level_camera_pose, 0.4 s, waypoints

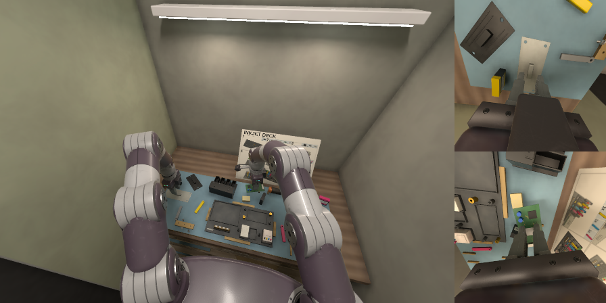R 145 736 492, 7 100 -2, -6 3 100, 17. L -275 777 494, 1 100 0, -24 0 -97, 26. Base. Camera 842, 0 70 71, 100 0 0
R536684373507600498494503600017 L431694373501600500476500403026 B500500500

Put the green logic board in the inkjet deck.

R536684367506600498446505584011
